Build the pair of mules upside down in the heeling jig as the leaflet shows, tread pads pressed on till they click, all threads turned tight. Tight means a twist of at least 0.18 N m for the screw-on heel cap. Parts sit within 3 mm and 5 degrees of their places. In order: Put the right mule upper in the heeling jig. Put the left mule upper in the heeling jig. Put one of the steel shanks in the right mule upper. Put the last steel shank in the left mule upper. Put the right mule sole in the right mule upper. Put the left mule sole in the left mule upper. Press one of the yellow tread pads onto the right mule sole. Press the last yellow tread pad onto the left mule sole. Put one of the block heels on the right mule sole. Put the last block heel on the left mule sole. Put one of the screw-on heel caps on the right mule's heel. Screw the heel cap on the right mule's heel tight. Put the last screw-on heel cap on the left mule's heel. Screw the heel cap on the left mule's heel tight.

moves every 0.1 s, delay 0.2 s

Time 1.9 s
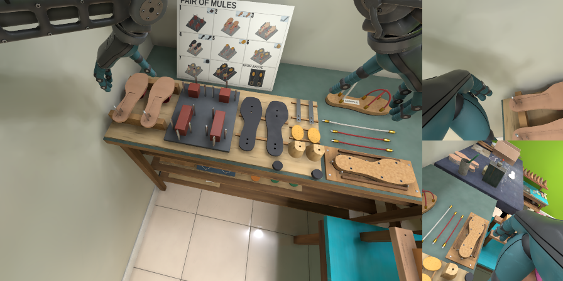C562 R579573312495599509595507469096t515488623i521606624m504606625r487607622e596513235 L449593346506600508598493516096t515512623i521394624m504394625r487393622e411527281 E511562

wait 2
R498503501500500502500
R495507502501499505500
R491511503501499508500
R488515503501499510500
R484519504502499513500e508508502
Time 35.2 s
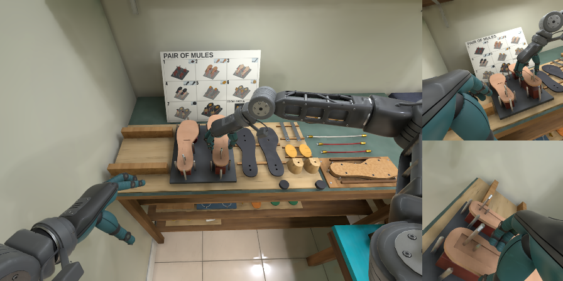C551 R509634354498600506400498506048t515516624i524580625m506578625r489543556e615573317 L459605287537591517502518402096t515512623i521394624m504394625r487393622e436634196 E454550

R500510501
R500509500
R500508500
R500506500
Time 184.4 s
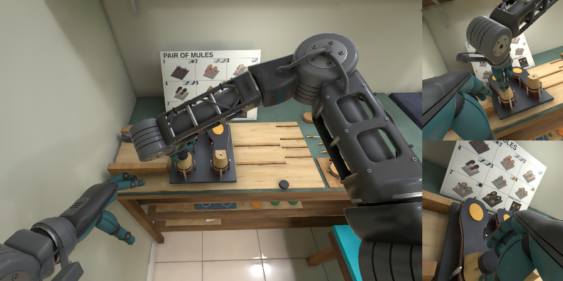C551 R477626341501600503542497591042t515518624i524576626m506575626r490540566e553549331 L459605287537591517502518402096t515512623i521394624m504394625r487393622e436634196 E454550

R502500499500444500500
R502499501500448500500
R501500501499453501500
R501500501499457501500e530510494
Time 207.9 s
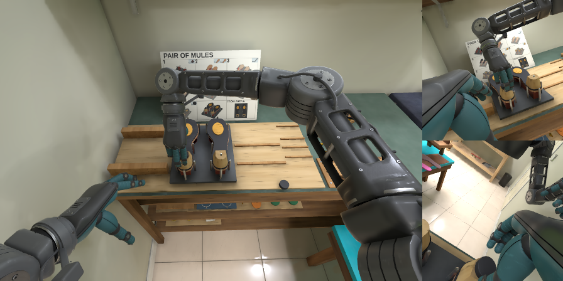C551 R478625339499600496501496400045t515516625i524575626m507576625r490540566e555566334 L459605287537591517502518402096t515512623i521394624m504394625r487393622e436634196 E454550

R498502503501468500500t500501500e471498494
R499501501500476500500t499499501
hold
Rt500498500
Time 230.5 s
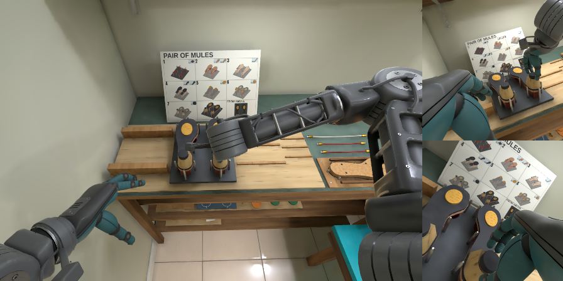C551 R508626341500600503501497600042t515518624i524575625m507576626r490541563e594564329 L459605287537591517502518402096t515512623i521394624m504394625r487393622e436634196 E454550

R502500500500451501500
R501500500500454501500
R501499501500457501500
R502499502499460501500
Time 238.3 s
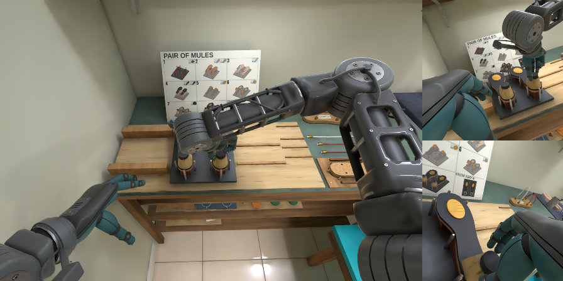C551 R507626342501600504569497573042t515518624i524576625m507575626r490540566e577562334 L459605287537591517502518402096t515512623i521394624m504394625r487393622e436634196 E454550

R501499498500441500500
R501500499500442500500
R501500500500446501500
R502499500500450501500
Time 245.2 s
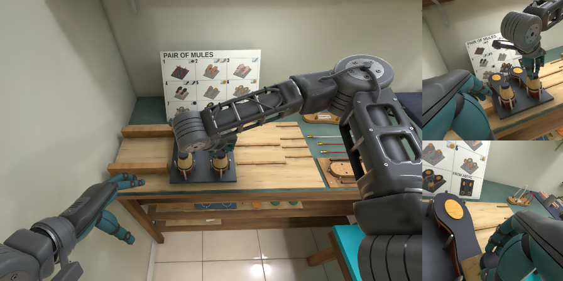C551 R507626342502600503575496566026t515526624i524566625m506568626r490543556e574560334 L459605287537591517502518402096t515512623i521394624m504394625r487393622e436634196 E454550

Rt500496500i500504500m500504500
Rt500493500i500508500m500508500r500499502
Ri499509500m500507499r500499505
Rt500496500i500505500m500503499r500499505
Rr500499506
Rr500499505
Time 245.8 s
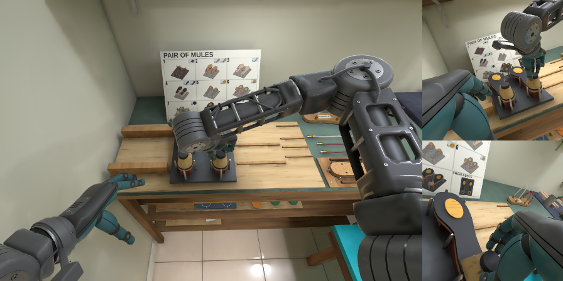C551 R507626341502600503575496566040t515519624i524574625m506576626r490542558e574560334 L459605287537591517502518402096t515512623i521394624m504394625r487393622e436634197 E454550

Rr500499504
R500499500500487500500
R500498500499465501500r500500501
R501499499499448501500r500500501
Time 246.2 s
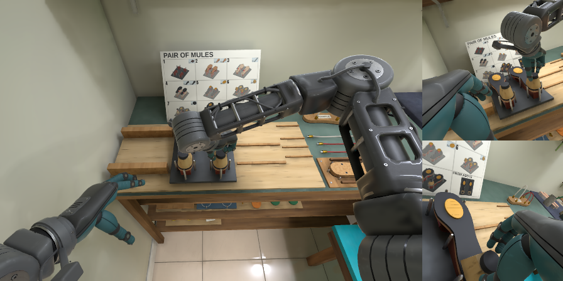C551 R507626341502600503575496566042t515518624i524575625m506576625r490541565e574560334 L459605287537591517502518402096t515512623i521394624m504394625r487393622e436634197 E454550

R502499499500442500500e558510485
R502500499500441500500
R501500499500442501500
R502500499500445501500
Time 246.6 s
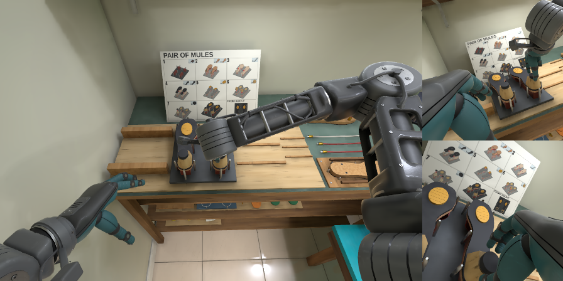C551 R508626341500600503521497598042t515518624i524575625m506576625r490540566e591563330 L459605287537591517502518402096t515512623i521394624m504394625r487393622e436634196 E454550

R501499499500449501500
R501499500500452501500
R501500501500456501500
R501500501500459501500
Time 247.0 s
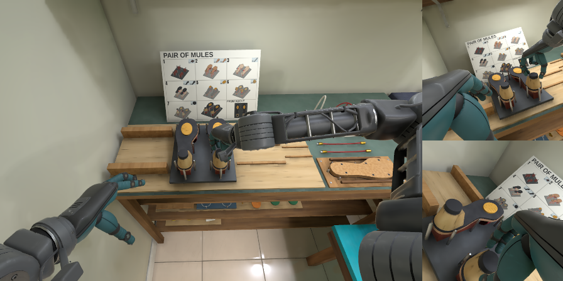C551 R508626341498600502452497588042t515518624i524575625m506576625r490540566e614573318 L459605287537591517502518402096t515512623i521394624m504394625r487393622e436634196 E454550

R501499501500460501500
R501499502499461501500
R501500502500461501500
R500500501500460501500
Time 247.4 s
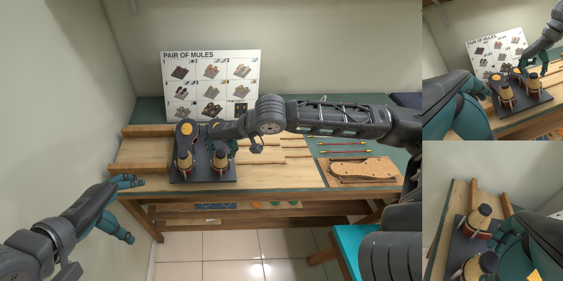C551 R508625341497600501407497535042t515518624i524575625m506576625r490540566e621576313 L459605287537591517502518402096t515512623i521394624m504394625r487393622e436634196 E454550

R500500501500458500500
R500500501500455500500
R500500501500451500500e465481524 Le500500499
R500500501500446500500
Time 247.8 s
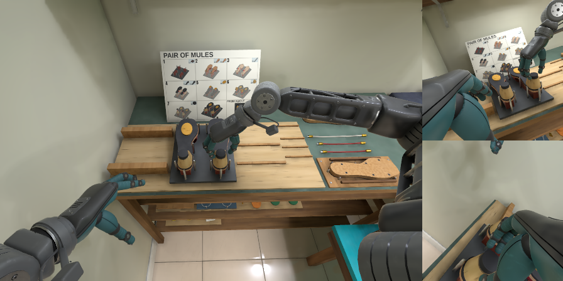C551 R509625341497600499402497478042t515518624i524575625m506576625r490540566e616573317 L459605287537591517502518402096t515512623i521394624m504394625r487393622e436634196 E454550

R499498502500442500500
R499501500500441499500
R499501500500441499500e442485519
R499501500500441499500
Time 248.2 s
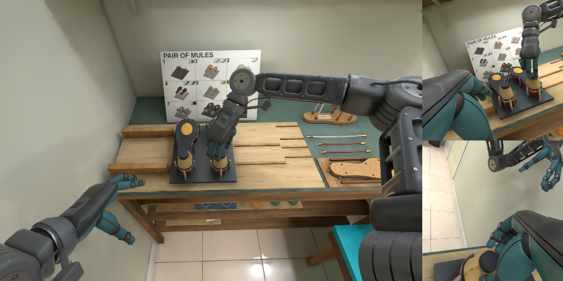C551 R509625342498600497445497417042t515518624i524575625m506576625r490540566e599566327 L459605287537591517502518402096t515512623i521394624m504394625r487393622e436634196 E454550

R499500501500440499500
R499502500501440499500e458493505
R499502500501449499500
R500500500501472499500
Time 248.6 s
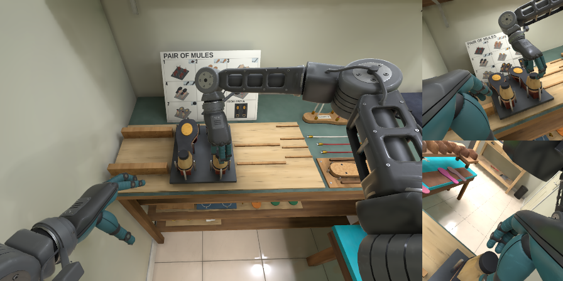C551 R508626342500600497527497404042t515518624i524575625m506576625r490540566e577562333 L459605287537591517502518402096t515512623i521394624m504394625r487393622e436634196 E454550

R500500500501491499500
hold
hold
Rt500504500i499495500m501496500
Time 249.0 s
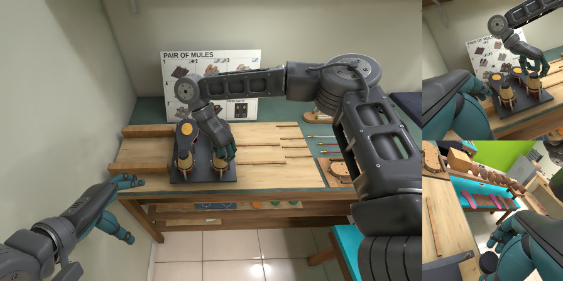C551 R508626342502600498568497427042t515518624i524575625m506576625r490540566e569560334 L459605287537591517502518402096t515512623i521394624m504394625r487393622e436634196 E454550

hold
Rt500504500i500495500m500496500
Rt500504500i500495500m500496500
Ri500496500m500496500
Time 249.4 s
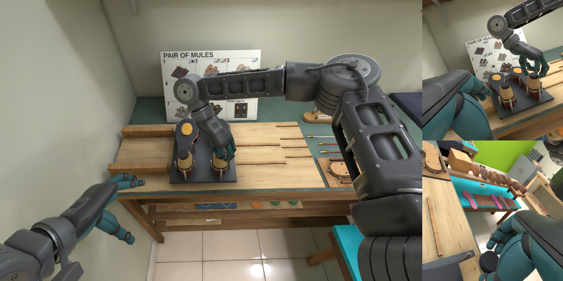C551 R508626342502600499568497427037t515521624i524572625m507573625r490540566e569560334 L459605287537591517502518402096t515512623i521394624m504394625r487393622e436634196 E454550

Rt500503500i500495500m500496500
R500500501t500503500i500501500m500501500
R500500501t500504500
Rt500502500i500497500m500498500
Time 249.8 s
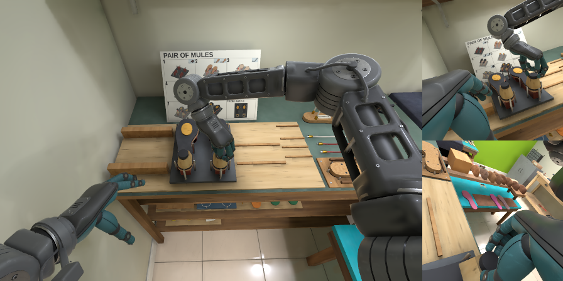C551 R508626342502600499568497427029t515524624i524567626m506569625r490540566e569560334 L459605287537591517502518402096t515512623i521394624m504394625r487393622e436634196 E454550

Rt501507499i499493499m500493499r500500498
Rt501513496i499490497m499490497r500500497
Rt502515496i499490498m499490497
R500500500500509500500t502517496i499490498m500490497r500500497
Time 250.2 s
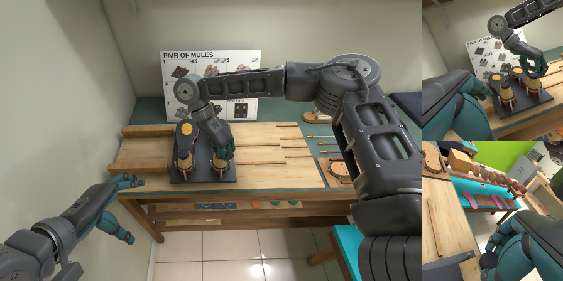C551 R508626342502600499568497427027t515526624i524567626m506569625r490540565e569560334 L459605287537591517502518402096t515512623i521394624m504394625r487393622e436634196 E454550

R500500500500531501500r500500497e517502499
R501501499500550501500t501515496i498492498m500492497
R501501499500558501500t501512497i498494498m500493498r500500497e541507495
R501501499499559501500t501514496i498493498m500492497
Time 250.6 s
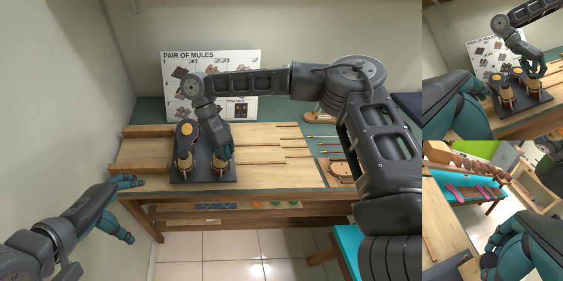C551 R508626342501600498544498410025t515527624i525566626m506568625r490540561e572560334 L459605287537591517502518402096t515512623i521394624m504394625r487393622e436634196 E454550

R501501500499559501500t502516496i499492498m500491497r500501497
R501501500500559501500i499491498
R500500500500559501500r500501498
R500500499500557501500r500501498
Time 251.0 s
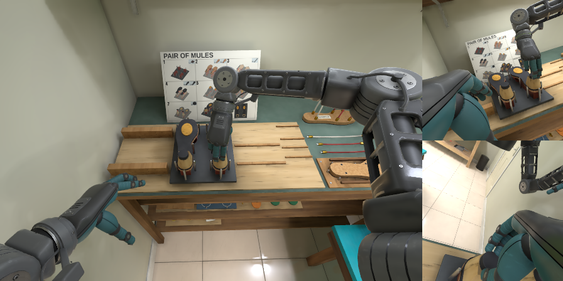C551 R509626342499600497461497408025t515526624i524566626m507568625r490541558e591565330 L459605287537591517502518402096t515512623i521394624m504394625r487393622e436634196 E454550

R500500499500553501500
R500500499500549501500
R500500499500545501500
R500500499500541500500e520512482
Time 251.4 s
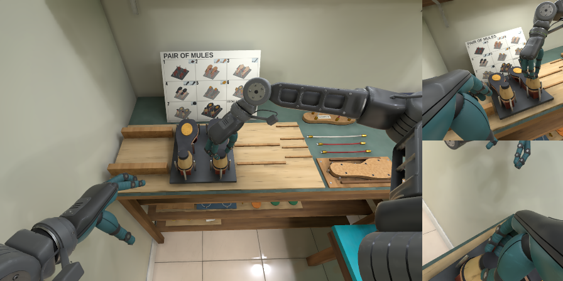C551 R509626341497600499407496464025t515526624i524565626m507568625r490542556e612572320 L459605287537591517502518402096t515512623i521394624m504394625r487393622e436634196 E454550

R499500499500540500500
R499500499501540500500
R499500499500539500500
R499501499500539500500
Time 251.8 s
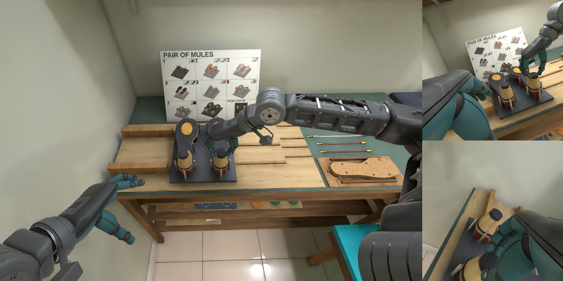C551 R508625341496600501403496524025t515526624i524565626m507568625r490542556e620576313 L459605287537591517502518402096t515512623i521394624m504394625r487393622e436634197 E454550

R499501500500542500500
R499501500500544500500
R499501500500547500500e466484525
R499501500500551499500t503517495r500501500
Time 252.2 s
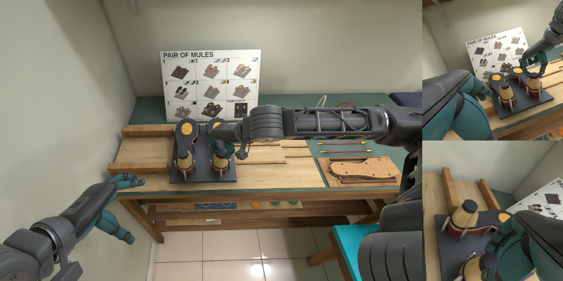C551 R508625341497600502427496568025t514526624i524565626m507568625r490542556e619575315 L459605287537591517502518402096t515512623i521394624m504394625r487393622e436634197 E454550

R498501500500555499500e439475533
R498501500500558499500
R499500501501560499500e434479523
R499501501500560498500
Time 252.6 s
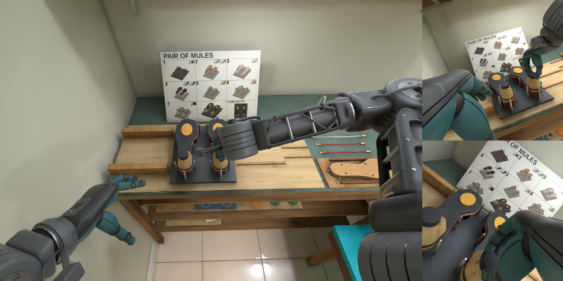C551 R507626341498600503501497600025t514526624i524565626m507568625r490543556e601568326 L459606287537591517502518402096t515512623i521394624m504394625r487393622e436634196 E454550

R499501500500554498500e450489510
R500500499500534498500
R500500499
Rt504514497i498493498
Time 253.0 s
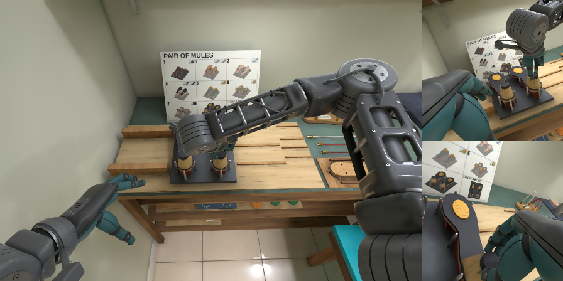C551 R507626342501600504572497569025t514527624i524565626m507568625r490543556e577562334 L459605287537591517502518402096t515512623i521394624m504394625r487393622e436634196 E454550

Rt503511498i498494498m499493498
Rt502508499i499496499m500495499
Rt500503500i500498500m500499500
R500501499t499499500i501501500m501501500
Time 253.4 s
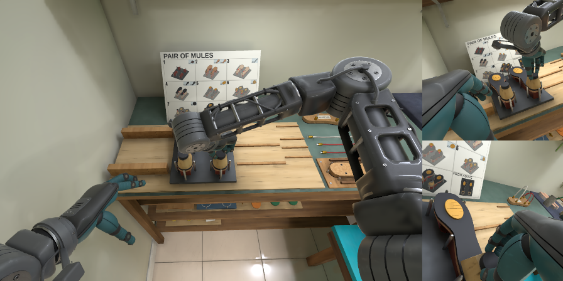C551 R507626342502600503575496566026t516526624i524566626m506568625r490543556e574561334 L459606287537591517502518402096t515512623i521394624m504394625r487393622e436634196 E454550

Rt499497500i500503500m500503500
R500501500500495500500t499495499i500506499m500505499
R500500500499474501500t500492499i499510499m500508499r500498505
R501500499499453501500t500495500i499507500m500506500r500497506e541501492
R502500499500443500500i499503500m500502500r500498508
R502500499500441500500m500499500
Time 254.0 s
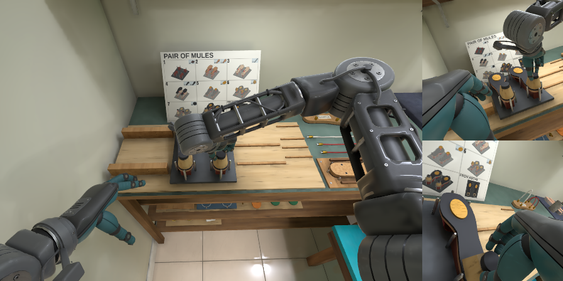C551 R507627342501600503564497576037t515521624i524573625m507574625r490543557e578562333 L459606287537591517502518402096t515512623i521394624m504394625r487393622e436634196 E454550

R501499499500443501500i500499500r500500504
R501499499500445501500
R501499500500449501500
R501499501500452501500
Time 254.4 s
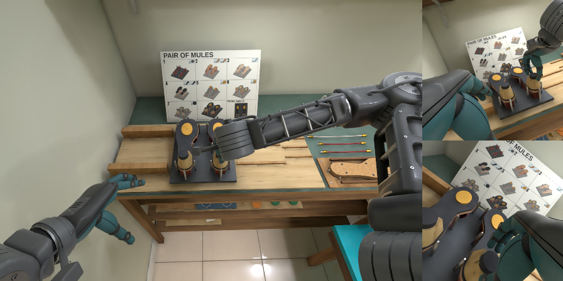C551 R508626341499600503487497599043t515518624i523576625m507576625r490540565e602567326 L459605287537591517502518402096t515512623i521394624m504394625r487393622e436634196 E454550

R501499501500454501500
R501499501500457501500
R501499501500460502500
R501499502499461502500
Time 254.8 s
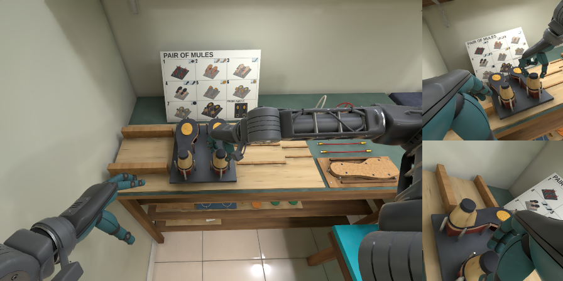C551 R508626341498600502425497567042t515518624i524575626m507576625r490540566e618575315 L459605287537591517502518402096t515512623i521394624m504394625r487393622e436634196 E454550

R501500502499461501500
R500500501500460500500
R500499501500459500500
R500500501500456500500
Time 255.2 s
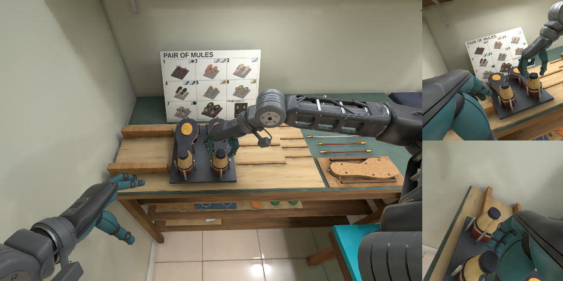C551 R509626341496600500401496515042t515518624i524575626m507576625r490540566e620575313 L459605287537591517502518402096t515512623i521394624m504394625r487393622e436634196 E454550

R500500501500454500500e470484522 Le500500499
R500500501500449500500
R500499502500444500500
R499501501500441500500e445482525
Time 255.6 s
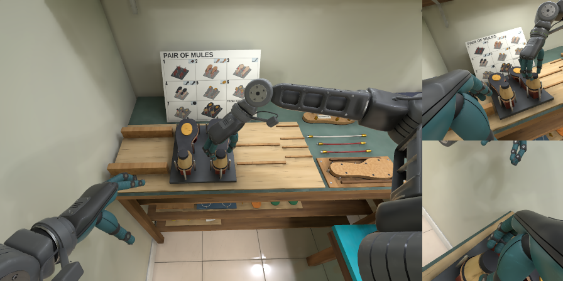C551 R509626341497600498408497462042t515518624i524575626m507576625r490540566e611571321 L459605287537591517502518402096t515512623i521394624m504394625r487393622e436634196 E454550

R499500500500441500500
R499500500500441499500e444487516
R499502500500441499500
R498501500501440499500e453491507
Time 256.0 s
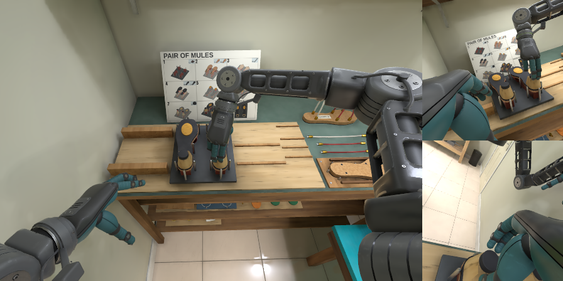C551 R509626342498600497474497403042t515518624i524575626m507576625r490540566e590564331 L459605287537591517502518402096t515512623i521394624m504394625r487393622e436634196 E454550

R499502500501442499500
R499501500501460499500
R500501500500483499500
R501500500501496499500
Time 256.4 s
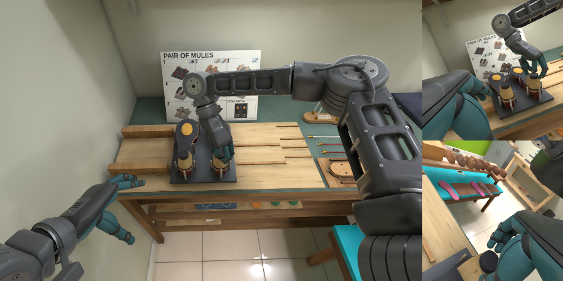C551 R508626342501600498556498417042t515518624i524575626m507576625r490540566e571560334 L459605287537591517502518402096t515512623i521394624m504394625r487393622e436634196 E454550

hold
Rt500504500i500496500m500497500
Rt500512500i500487500m500489500
Rt500512500i500487500m500489500
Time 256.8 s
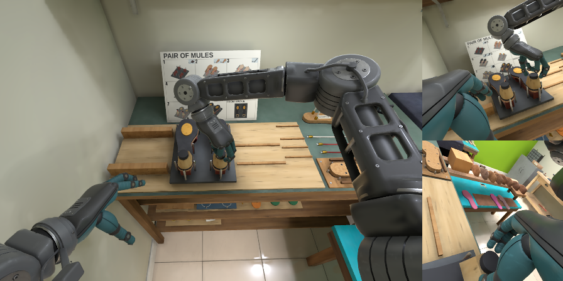C551 R508626342502600498568497427042t515518624i524575626m507576625r490540566e569560334 L459605287537591517502518402096t515512623i521394624m504394625r487393622e436634196 E454550

Rt500511500i500494500m500488500
Rt501512497i499494498m499495498
Rt503529489i498486495m499488494r500500497
Rt506543478i497478491m499481489
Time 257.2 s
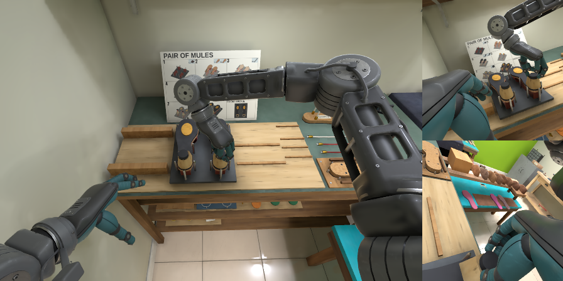C551 R508626342502600499568498427027t515525626i524567626m507568627r490540566e569560334 L459605287537591517502518402096t515512623i521394624m504394625r487393622e436634196 E454550

Rt506543478i497478491m499480490r500500497
R500501500t506545477i496476491m499478490r500500497
hold
R500500500499501500500r500500497
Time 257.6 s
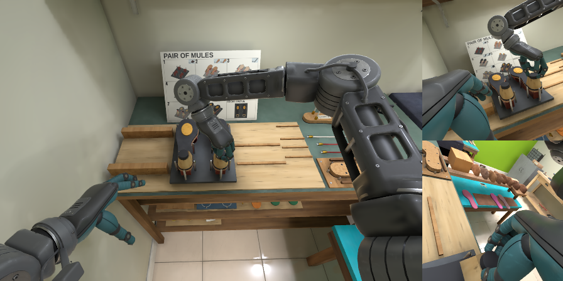C551 R508626342502600499568498427024t514527624i525564625m505567624r490540562e569560334 L459605287537591517502518402096t515512623i521394624m504394625r487393622e436634196 E454550

R501500499499514500500r500501497e507498499
R501501499499531500500
R501501498499541500500
R501501498499544500500t508540481i495481493m501479492r500501498e532506496
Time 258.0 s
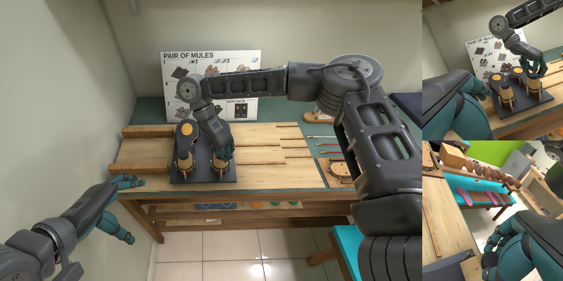C551 R508626342501600498557498418022t513528624i525563625m505568625r490541559e570560334 L459605287537591517502518402096t515512623i521394624m504394625r487393622e436634196 E454550

R501500498500544501500t509544478i495480492m501477490
R501500499500543501500
R500501499500543501500t512543478i495479491m498476489r500501499e539507490
R500500499500542501500t514542479
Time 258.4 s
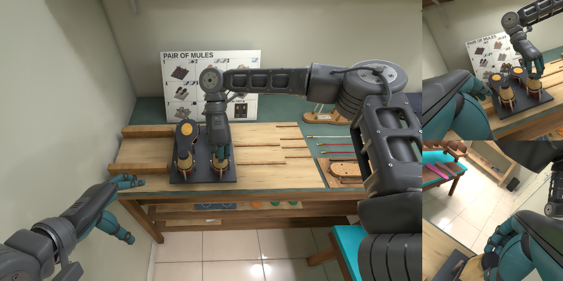C551 R509626342499600497498497400022t510528624i525563625m508569625r490542557e582562333 L459605287537591517502518402096t515512623i521394624m504394625r487393622e436634196 E454550

R499500500500530501500
Rt517542479
Rt518543478m500474488
R499501502
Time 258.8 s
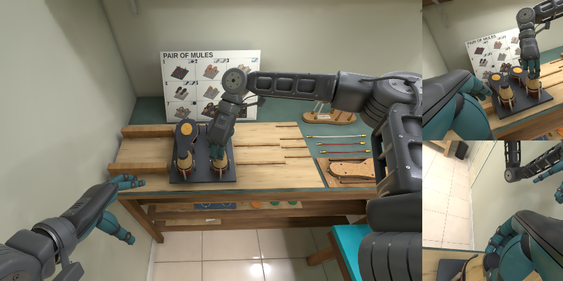C551 R509626341498600497451496413022t507529623i523562625m505570626r490543556e596566328 L459606287537591517502517402096t515512623i521394624m504394625r487393622e436634196 E454550

Rt514538483i498483494m499477490
Rt506517496i499493498m497489497
R500502501t500499500i500501500m498500500
Rt500497500i499503500m499503500
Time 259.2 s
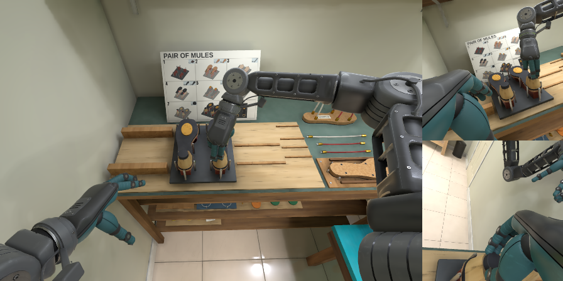C551 R509626341497600497451496413022t509529624i523562625m509569626r490543556e597566328 L459606287537591517502518402096t515512623i521394624m504394625r487393622e436634196 E454550

Rt500496500i499505500m499504500
R500502501500500500500t503488500i500512500m499510499r500499504
Rt505488500i500512500m499507499r500499505
Rt505492501i501509500m500501500r500499505
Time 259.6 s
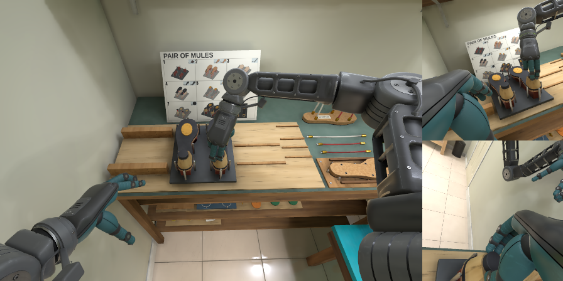C551 R509627341497600497451496413030t509525624i523567625m506574626r490543556e597566328 L459606287537591517502518402096t515512623i521394624m504394625r487393622e436634196 E454550

Rt503500500i501502500m500496500r500499505
R500499500i501499500r500499505
R500499500500499500500t501503500i500498500r500499504
R499499501500481499500
